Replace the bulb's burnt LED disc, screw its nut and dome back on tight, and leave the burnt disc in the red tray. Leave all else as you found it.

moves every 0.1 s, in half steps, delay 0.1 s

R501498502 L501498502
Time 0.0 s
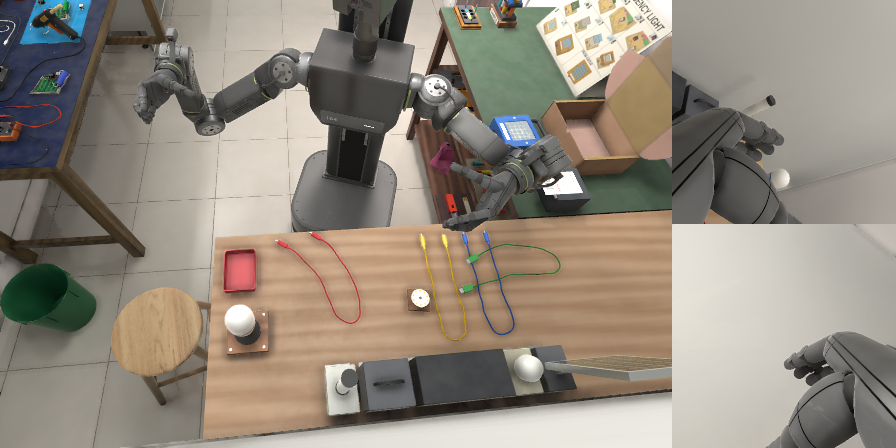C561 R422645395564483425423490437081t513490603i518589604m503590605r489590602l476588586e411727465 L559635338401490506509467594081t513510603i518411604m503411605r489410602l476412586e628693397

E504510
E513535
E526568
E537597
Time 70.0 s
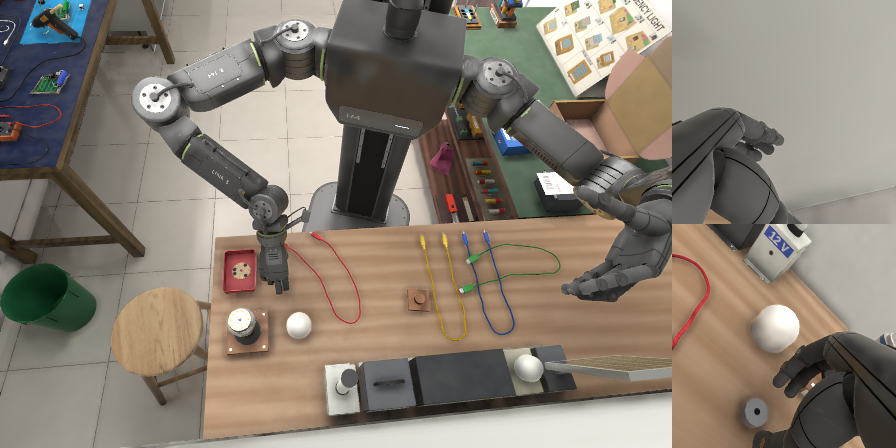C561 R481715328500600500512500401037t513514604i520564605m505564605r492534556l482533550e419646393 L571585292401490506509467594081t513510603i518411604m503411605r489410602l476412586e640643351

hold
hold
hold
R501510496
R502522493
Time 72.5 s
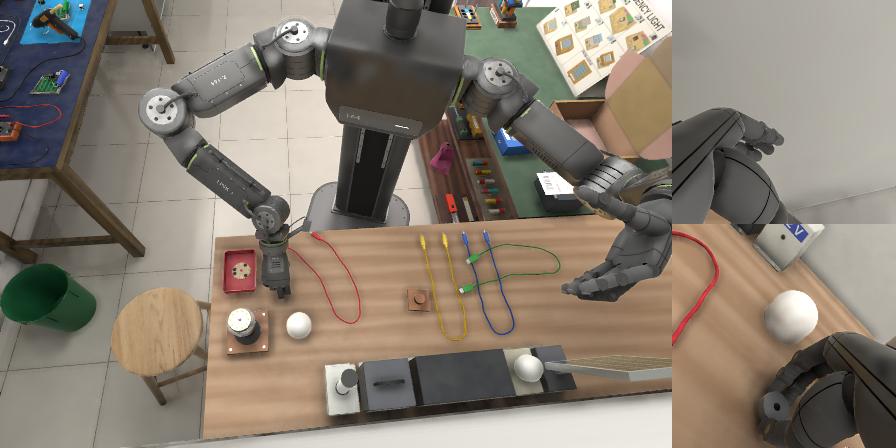C561 R481723327500600500512500401017t513524604i520555605m506554604r492534551l482533546e421650391 L571585292401490506509467594081t513510603i518411604m503411605r489410602l476412586e640643351

Rt501513496r500500498l500500498
hold
R499494502
R499488502r500501498l500501499
R498468501499498498500
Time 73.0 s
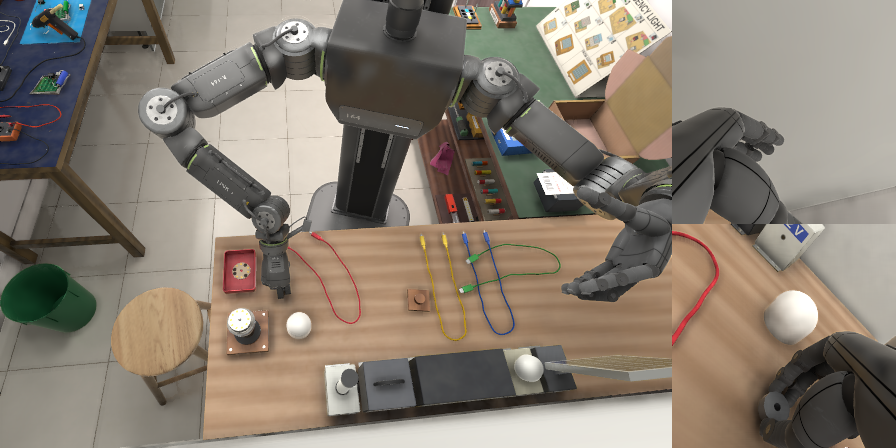C561 R481723327500600500512500401017t512525604i520555605m505554604r492533549l482533544e421650391 L571585292401490506509467594081t513510603i518411604m503411605r489410602l476412586e640643351

R497444497499494498500e491464505
R494416493500488500500e488446508
R493388490500484500500e488434510
R492370488500480500500r500501499l500501499e484426515
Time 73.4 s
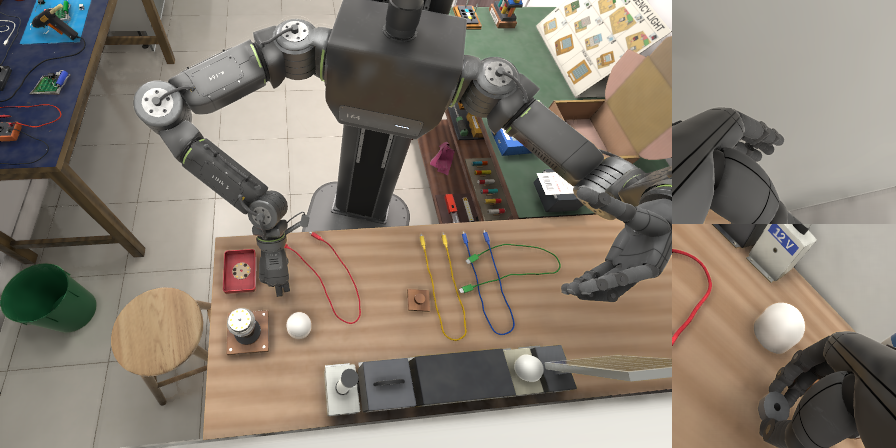C561 R481715326500600500514500401017t512525604i520555605m505554604r492534548l482534543e420646393 L571585292401490506509467594081t513510603i518411604m503411605r489410602l476412586e640643351

R490360486500478500500e487426520
R483364476500476500500e494432514
R471374456500474500500e498438509
R455402432500472500500
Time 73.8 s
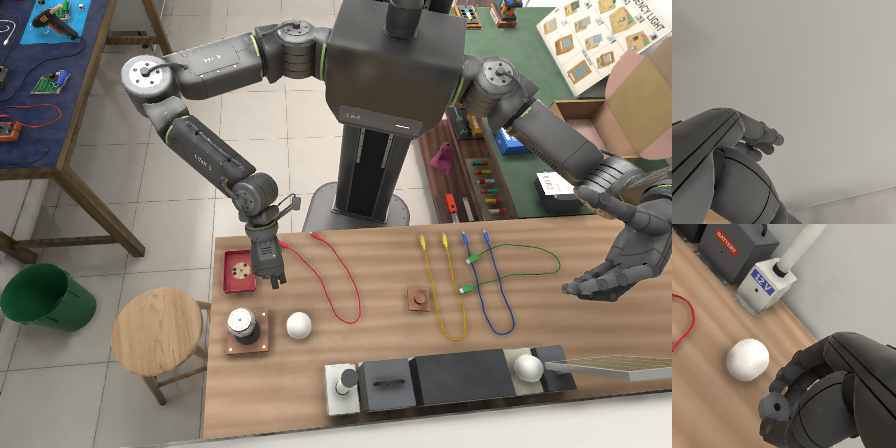C561 R478692323500600500527500404017t512525604i520555605m505554604r492535547l482535542e417632396 L571585292401490506509467594081t513510603i518411604m503411605r489410602l476412586e640643351

R442436407499472498500
R431466393499472498500
R428490390499474498500
R440510407500476500500
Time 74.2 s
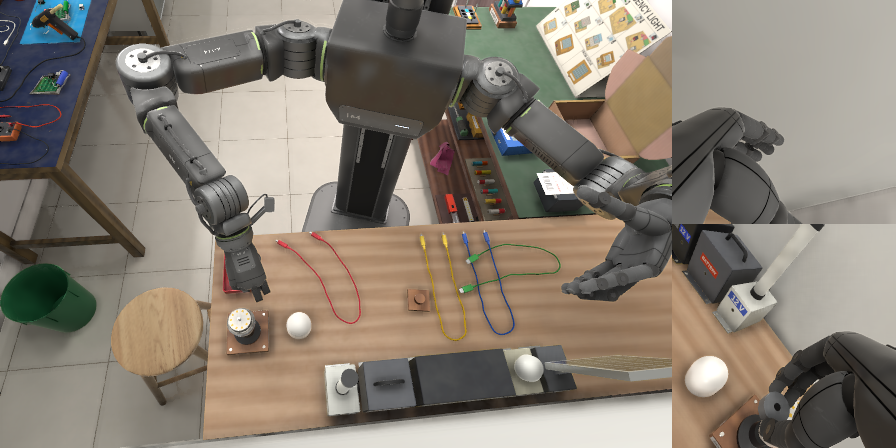C561 R469682308500600500542500409017t512525604i520555605m505554604r492535547l482535542e420630391 L571585292401490506509467594081t513510603i518411604m503411605r489410602l476412586e640643351

R459530439498482501500
R478536469498488501500
hold
hold
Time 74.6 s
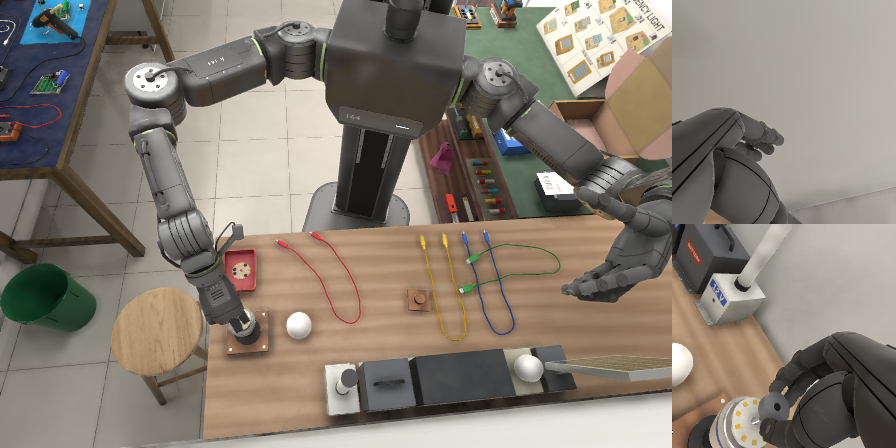C561 R463685298501600500550500414017t512525604i520555605m505554604r492535547l482535542e423633386 L571585292401490506509467594081t513510603i518411604m503411605r489410602l476412586e640643351

hold
hold
hold
hold
hold
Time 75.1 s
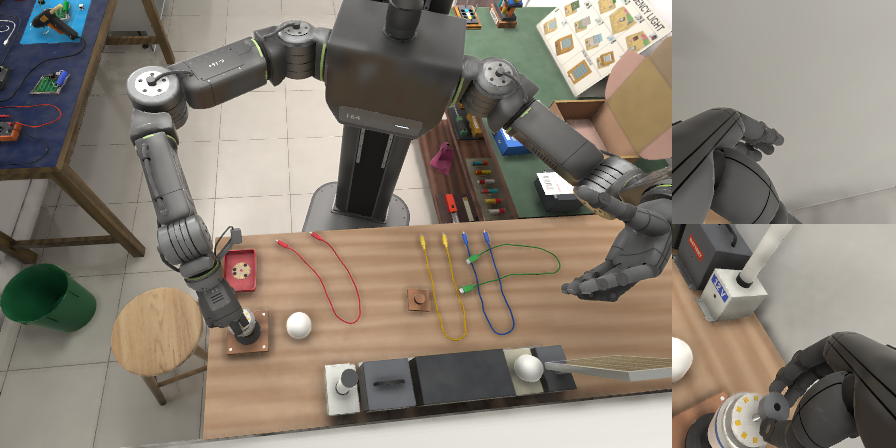C561 R462687297500600500551500414017t512525604i520555605m505554604r492535547l482535542e423634386 L571585292401490506509467594081t513510603i518411604m503411605r489410602l476412586e640643351

R499504504
R499510504
R499512502
R499512502
R501508502
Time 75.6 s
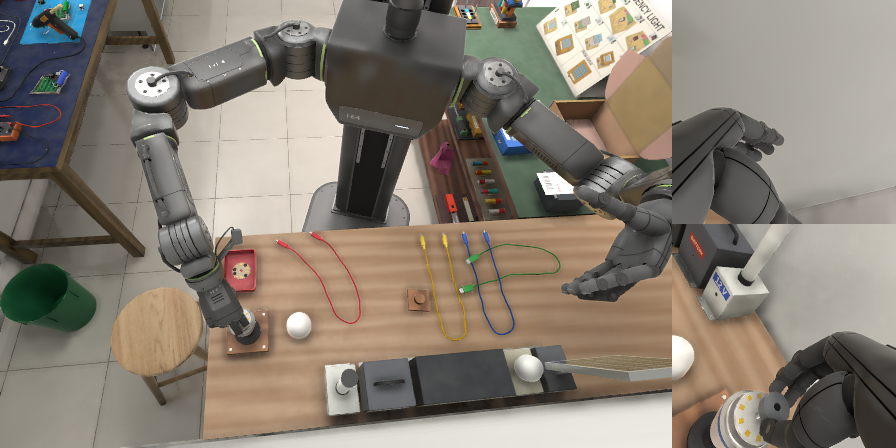C561 R462688297500600500551500414017t512525604i520555605m505554604r492535547l482535542e423635386 L571585292401490506509467594081t513510603i518411604m503411605r489410602l476412586e640643351

R501508502
hold
hold
hold
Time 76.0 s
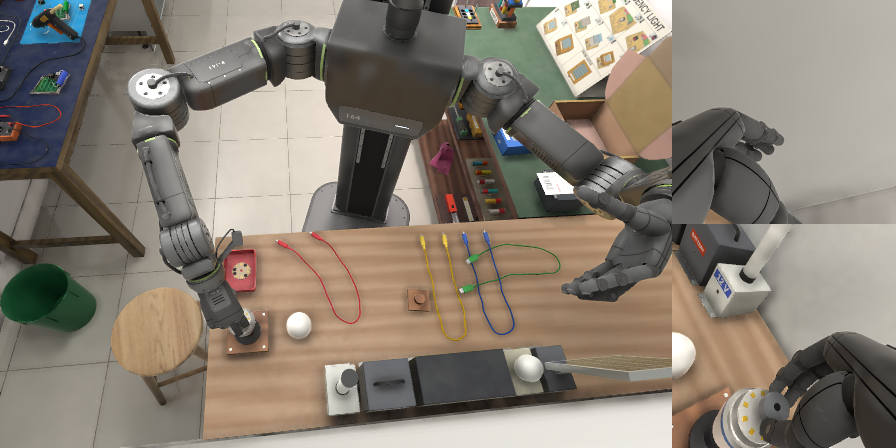C561 R462690297500600500551500414017t512525604i520555605m505554604r492535547l482535542e423635386 L571585292401490506509467594081t513510603i518411604m503411605r489410602l476412586e640643351

hold
R499502502
R499504502
R499506502
R501506502500506500500i499492498m500495499r499501500
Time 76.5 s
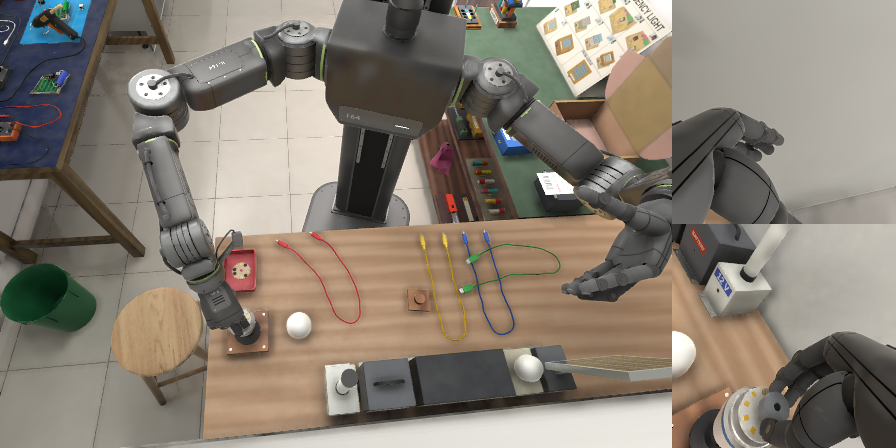C561 R462690297500600500551500414017t512525604i520555605m505554604r492535547l482535542e423636386 L571585292401490506509467594081t513510603i518411604m503411605r489410602l476412586e640643351

R501506504501538502500e502478499
R501504504501576502500
R501500504500606500500
R501500502498620499500
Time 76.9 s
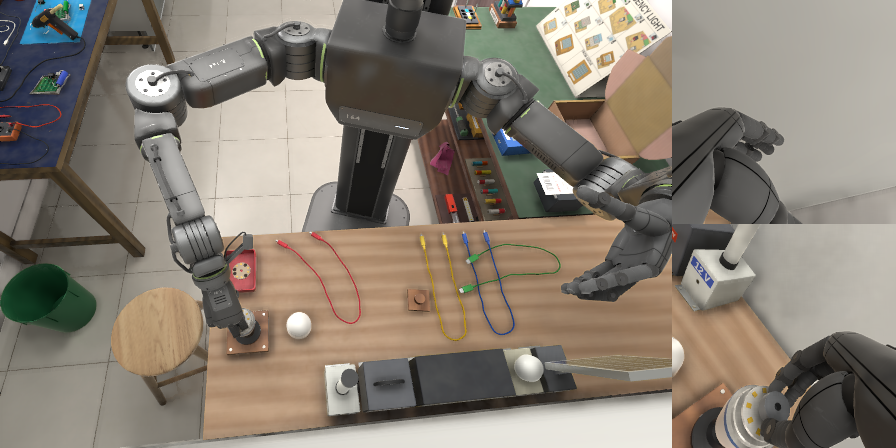C561 R462691297499600501530501404017t512525604i520555605m505554605r491536547l482535542e424633386 L571585293401490506509467594081t513510603i518411604m503411605r489410602l476412586e640643351

R500500500498624499500
R500500500498620501500t502509498i499494499m500496499
R500500500498592501500t501503499i500498499m500499499
R501500502498558501500t500500499i500501500m500501500
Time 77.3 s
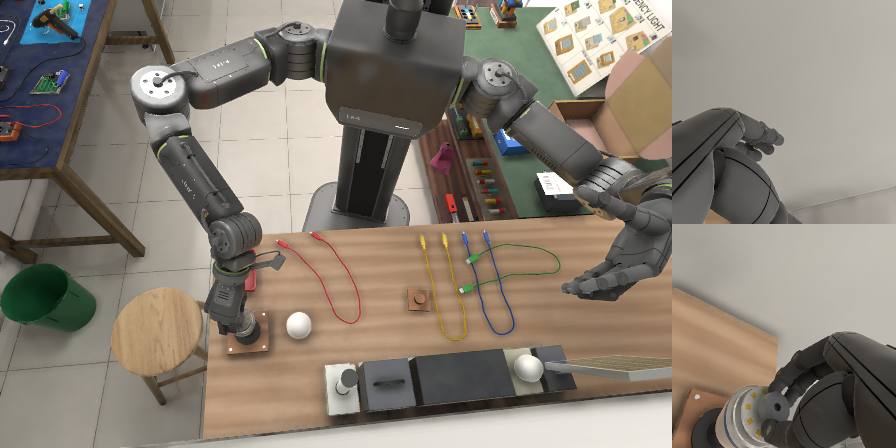C561 R462691297501600500459501409018t511524604i520555605m505554605r491536547l482535542e428630380 L571585293401490506509467594081t513510603i518411604m503411605r489410602l476412586e640643351

R501500502499530502500t500499500i500502500m500502500e516494483
R500500500i500503500m500502500
R506502484501498502500t501499500i500503500m500503500
R510504464500484500500t501496500i500505500m500506500r500499501l500500501
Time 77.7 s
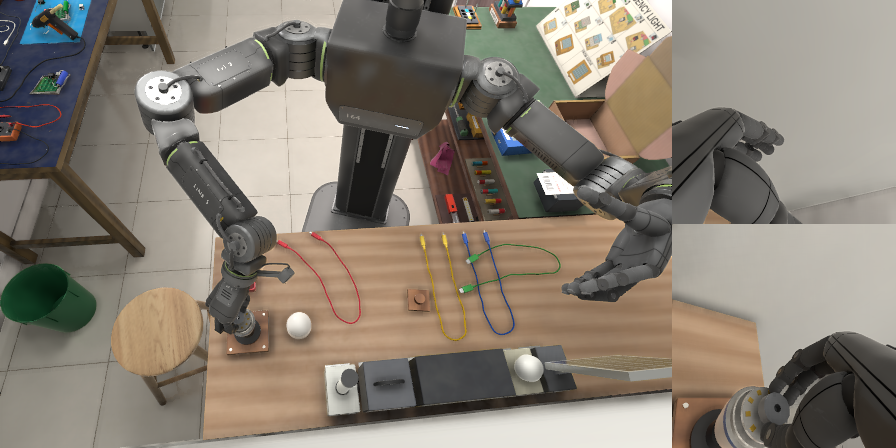C561 R462691297500600500448500415022t510522604i520557605m505556605r491536547l482535542e430630378 L571585292401490506509467594081t513510603i518411604m503411605r489410602l476412586e640643351

R507502452500474500500t502495500
R497502453500470500500t504497500r500499505l500499503
R483502463500468500500r500499504l501498505
R471500477498468501500t502504500l501499503
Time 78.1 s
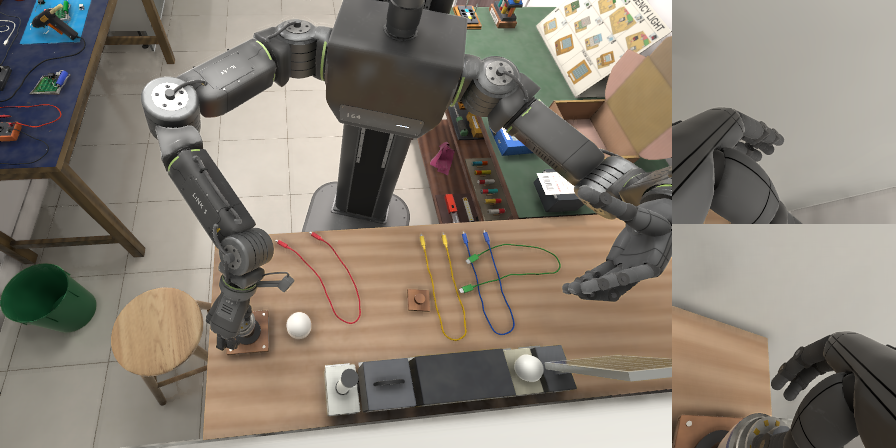C561 R464692290500600501460500408037t513512604i520561605m505561605r491535550l481534545e433631375 L571585292401490506509467594081t513510603i518411604m503411605r489410602l476412586e640643351

R465500495498468499500t500505500r500499503
R464500513498468501500t496506500l500500501
R473500529500468500500t492503500r500499502
R485502542500468500500t491498501r500500502l500500501
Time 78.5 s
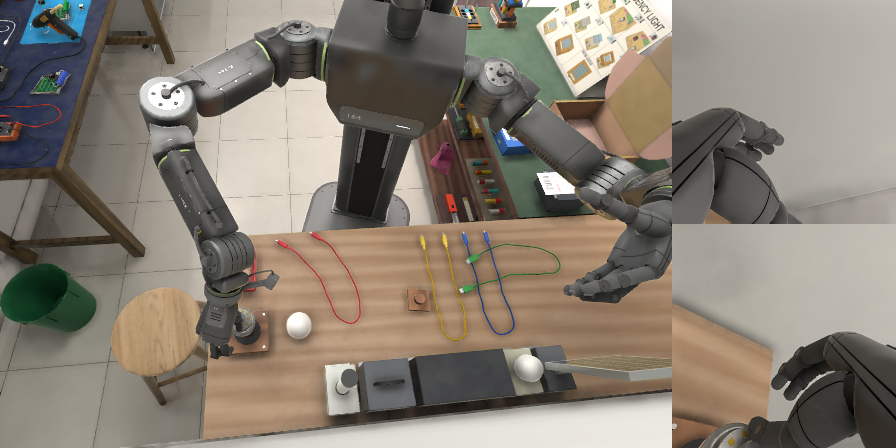C561 R460691288500600500476500403027t520522603i520561605m505562605r491533554l482534548e431632377 L571585292401490506509467594081t513510603i518411604m503411605r489410602l476412586e640643351

R506502544500468500500t491492501l500500501e475494530
R526502538500466500500t494489501l500500501
R540500524500466500500t497489501
R546500507500468500500t501490501
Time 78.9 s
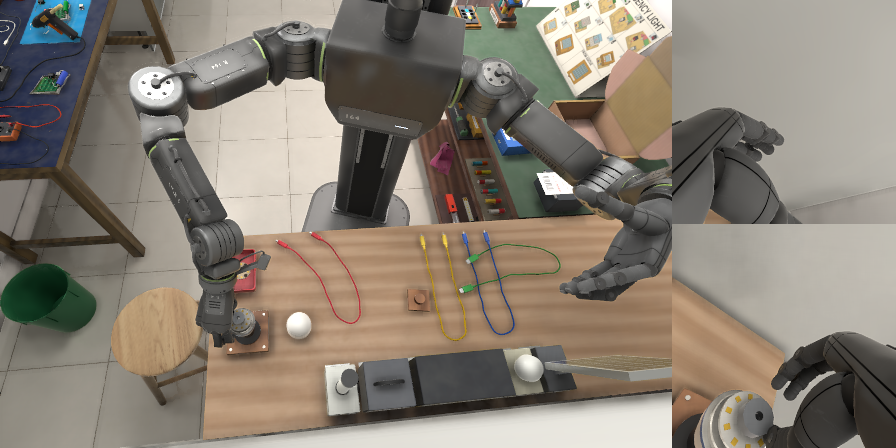C561 R460692294499600500494500400029t506520603i520561605m505562605r491533555l482534549e426631383 L570585293401490506509467594081t513510603i518411604m503411605r489410602l476412586e640643351

R543498490499468498500t505493501l501500501
R534500475499468498500t507497501
R517500466499468498500t507501501
R500500465500468500500t506506501l500499501
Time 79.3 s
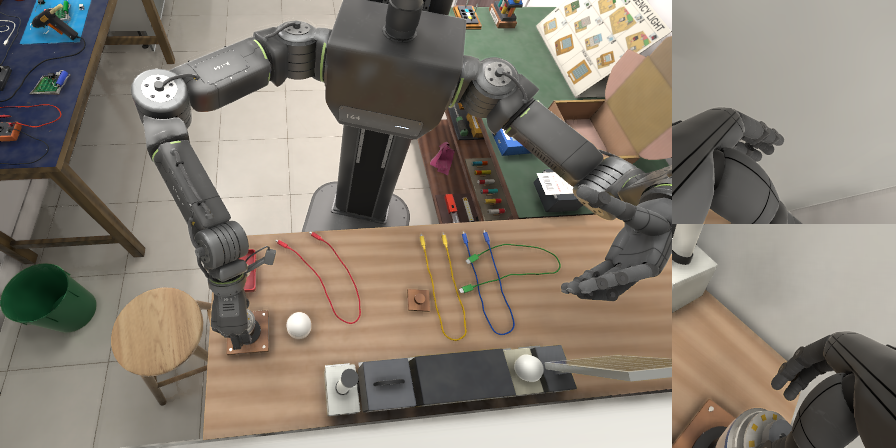C561 R467692293500600500512500401042t510507605i520561605m505562605r491533555l482534550e427632381 L571585293401490506509467594081t513510603i518411604m503411605r489410602l476412586e640643351

R483500472498470501500t503509500
R470500482498468501500t499512500
R463500502498468501500t494511499
R462502519500468500500t490508499
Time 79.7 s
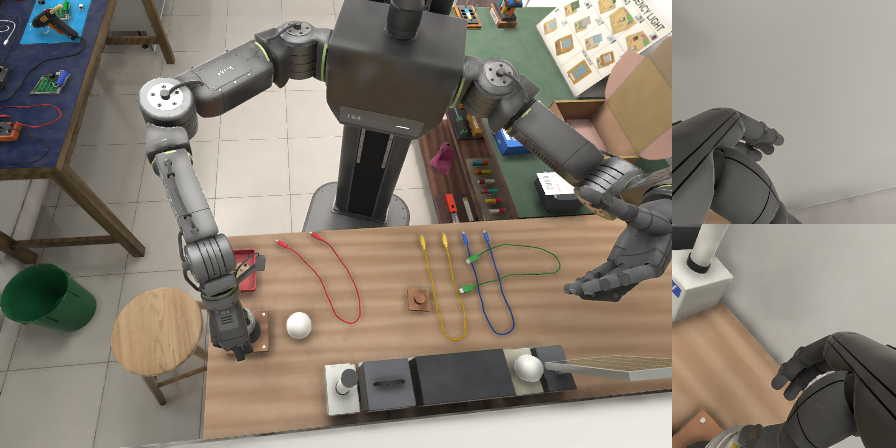C561 R466692288500600500529500404033t523516605i520561605m505562605r491533555l482533550e430634378 L571585292401490506509467594081t513510603i518411604m503411605r489410602l476412586e640643351

R473502537500468500500t490501499
R491502546500468500500t492495500
R511500547500468500500t496491501
R528500540500468500500t499490502e490504509
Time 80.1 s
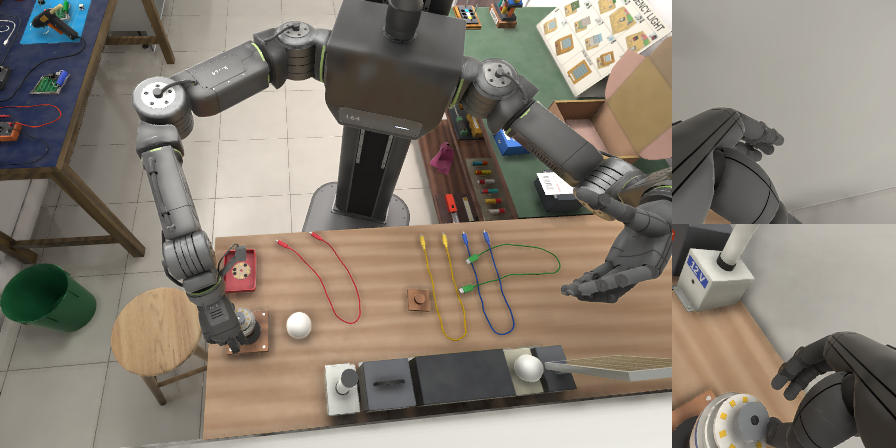C561 R462692292500600500545500411024t508525602i520561605m505562605r491533555l482533550e426636382 L570585292401490506509467594081t513510603i518411604m503411605r489410602l476412586e640643351

R542500523500468500500t503490502
R546500507500468500500t507494502
R540500488502468499500t508499501
R530500475502470499500t508504501
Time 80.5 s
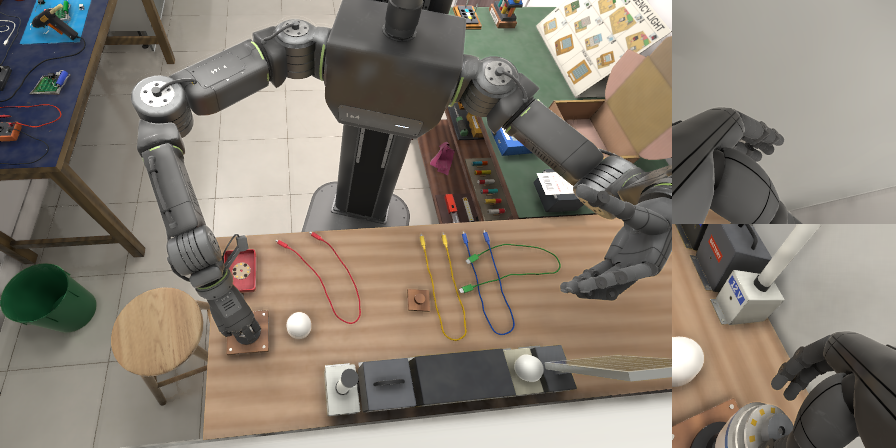C561 R467692296499600500560500420040t508509605i520561605m505562605r491533555l482533550e426637383 L570585293401490506509467594081t513510603i518411604m503411605r489410602l476412586e640643351

R511500468499478498500t506508500
R494500466t501511499
R487500477t496511499
R486502487t494509499
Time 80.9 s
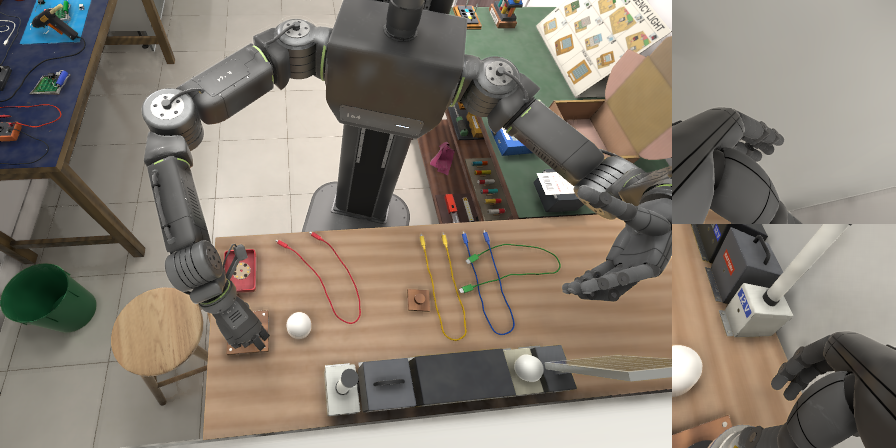C561 R470692291500600500569500428035t523514604i520561605m505562605r491533555l482533550e431639377 L571585293401490506509467594081t513510603i518411604m503411605r489410602l476412586e640643351

Rt492504500
R494500502t492501500
Rt492498500
Rt494496500
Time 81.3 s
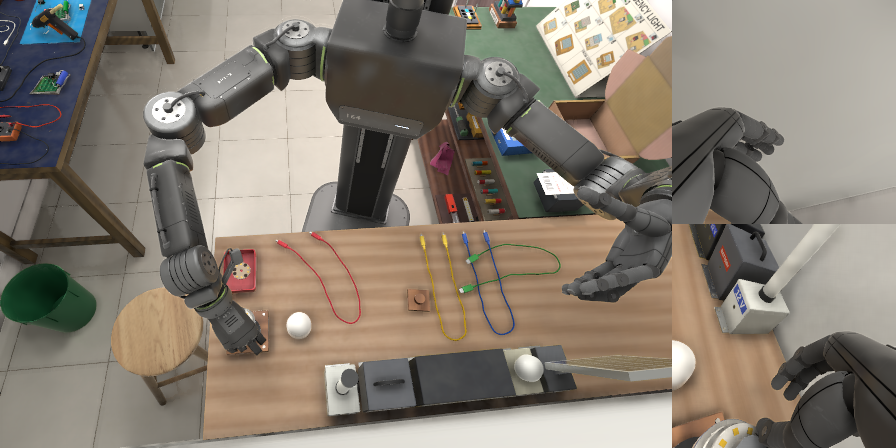C561 R469692290500600500569500428026t514523604i520561605m505562605r491533555l482533550e432640376 L571585292401490506509467594081t513510603i518411604m503411605r489410602l476412586e640643351

Rt496495500
R497498503t499494501
R492498500t500494501
R487498500t501494501
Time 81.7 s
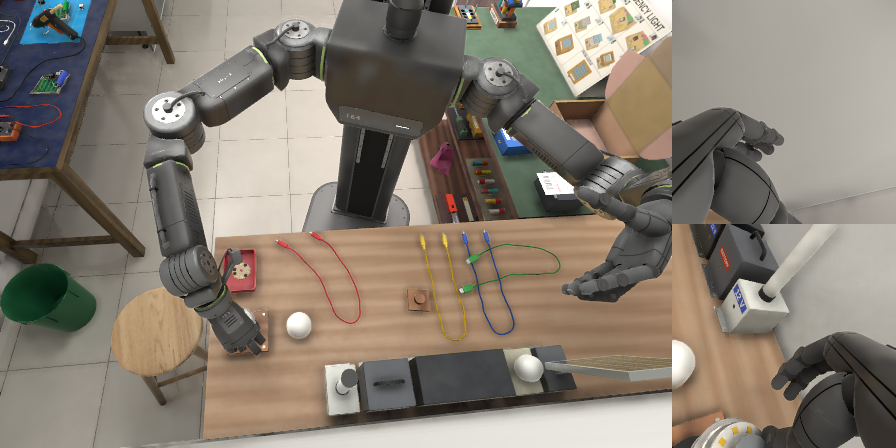C561 R468692289500600500569500428029t509520604i520561605m505562605r491533555l482533550e431640376 L571585292401490506509467594081t513510603i518411604m503411605r489410602l476412586e640643351

R484500501t502494501
R484500503t503494501
R483500507t503494501
R484500509
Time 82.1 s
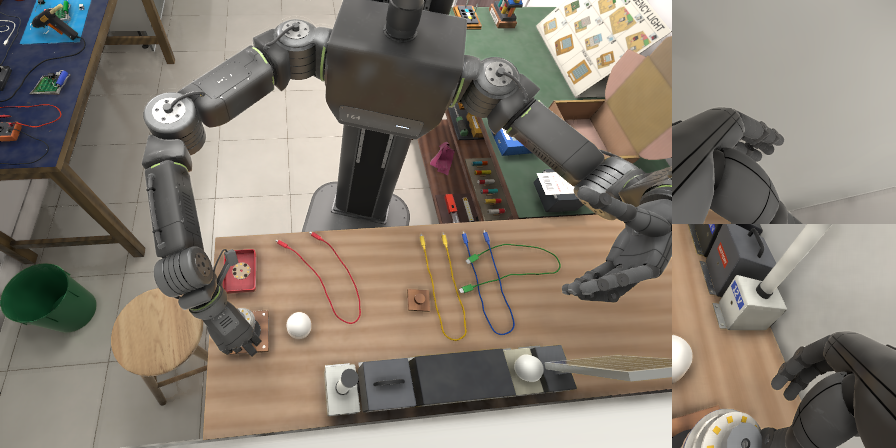C561 R466692289500600500569500428031t510518604i520561605m505562605r491533555l482533550e431640376 L571585292401490506509467594081t513510603i518411604m503411605r489410602l476412586e640643351

R485500513t503494500
R487500514t503494500
R488500516
R490498517
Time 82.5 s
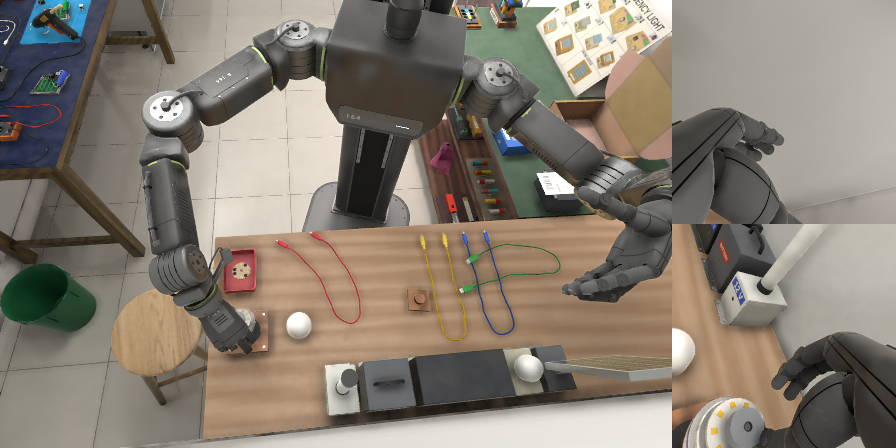C561 R464692290500600500569500428032t511516604i520561605m505562605r491533555l482533550e430641378 L571585292401490506509467594081t513510603i518411604m503411605r489410602l476412586e640643351

R493498519t503495500
R495498520
R499498519t504496500
R502498520t504496501
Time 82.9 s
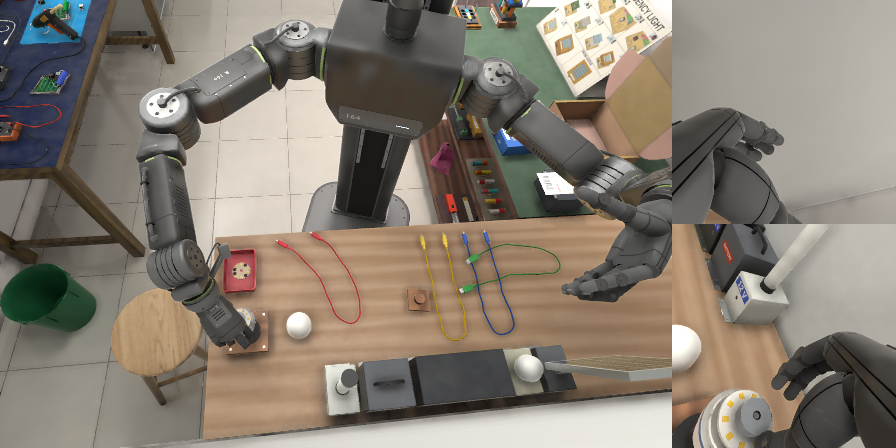C561 R463692292500600499569499428033t511516604i520561605m505562605r491533555l482533550e428641380 L571585292401490506509467594081t513510603i518411604m503411605r489410602l476412586e640643351

R504498520
R508498521t505496501e495492504
R511498518
R510498514t500502500
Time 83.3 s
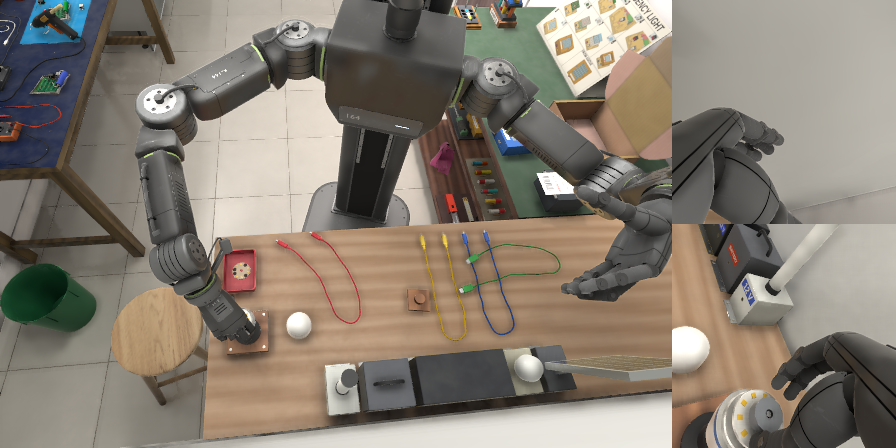C561 R463692295500600500569500428036t515512605i520561605m505562605r491533555l482533551e427640382 L571585293401490506509467594081t513510603i518411604m503411605r489410602l476412586e640643351

R512500511t498504499
R511500509
R515500508t498504499
R516498506t499504500
